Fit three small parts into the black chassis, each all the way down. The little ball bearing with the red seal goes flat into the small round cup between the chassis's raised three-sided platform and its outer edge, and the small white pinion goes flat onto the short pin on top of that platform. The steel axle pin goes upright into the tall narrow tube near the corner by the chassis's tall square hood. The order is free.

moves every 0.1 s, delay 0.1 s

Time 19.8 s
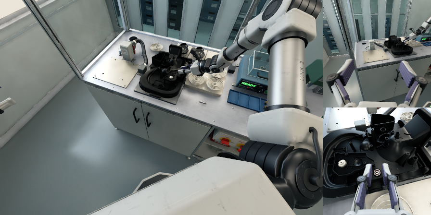C557 R530643409434559545556500583023e582541348 L362595330560507580579506440096e356535238

R517486478500491500500
R525492468500488500503
R531499461500485500503
R533504457500484500500
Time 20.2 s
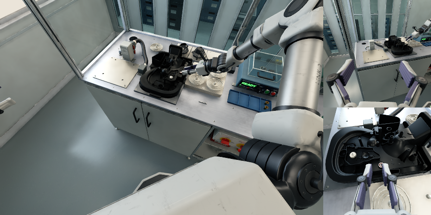C557 R538639400428559537545500589026e599540340 L362595330560507580579506439096e356535238

R532508457499484500500
R531511458499485499500
R530513458499485499500
R530514458499486499503
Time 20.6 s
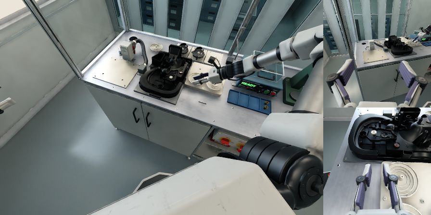C557 R550642383423560521526499597026e619549328 L362595331560507580579506439096e356535238

R528516460499486499500
R526518462499486499500
R520517469499487499500
R514515476499489499500
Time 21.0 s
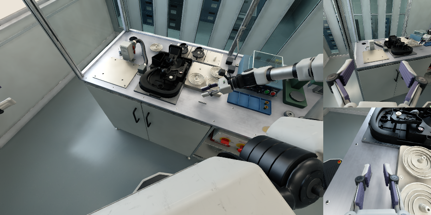C557 R560649369420560507508499600029e631560317 L362595331560507580579506439096e355535239

R507511485499493499500
R503507491
R501503496
R501500497500499500500
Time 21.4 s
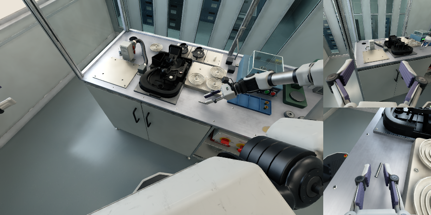C557 R563654364420560500500500600029e630561318 L362595331560507580579505440096e356535238

hold
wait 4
R500498498
hold
hold
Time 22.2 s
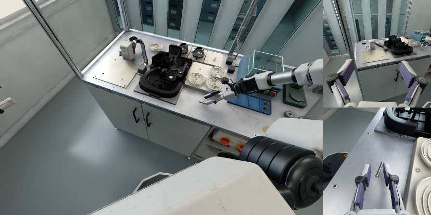C557 R563654364420560499499500600029e629560319 L362595331560507580579506440096e356535238

R500498498
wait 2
R499504499500499500503
R496510500
R496512501500498500496
R497510501
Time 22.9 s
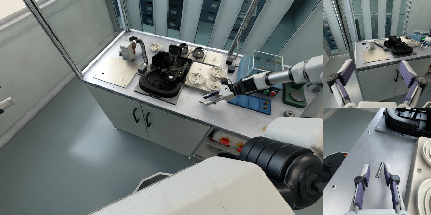C557 R561657364420560498498500600032e623558326 L362595331560507580580506440096e356535239

R498506500
R500504499
hold
hold
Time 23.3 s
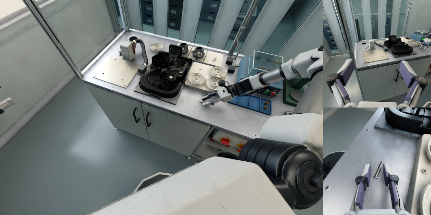C557 R561659364420560498497500600028e619558330 L362595331560507580580506440096e356535238

hold
hold
R500499498
R500499498500500499472
hold
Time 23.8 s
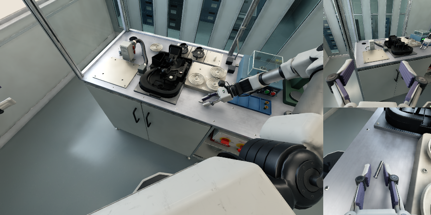C557 R561660364421561498497500600013e620558330 L362595331560507580579506440096e356535238

hold
hold
R500495500502498500500
R499488503506495500500
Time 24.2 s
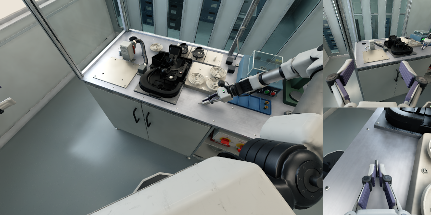C557 R561659364421561497495498600007e620558329 L362595331560507580579506440096e356535238

R498482507512490499500
R497479512519484499500
R495479518525479498500
R493479524528476498500
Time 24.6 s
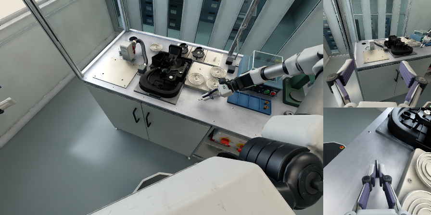C557 R560652370423563496476476594007e619554329 L362595331560507580579506440096e356535239

R492479527530475497500
R493480529530475497500
R493482529531474498500
R493483530530474498500
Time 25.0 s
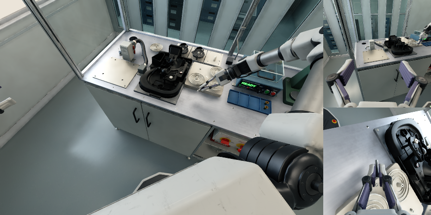C557 R556644383427568497442441557007e610546335 L362595331560507580579506440096e356535238

R492484531531475498500
R492485532531475497500
R492487532531475497500
R492487533531475497500
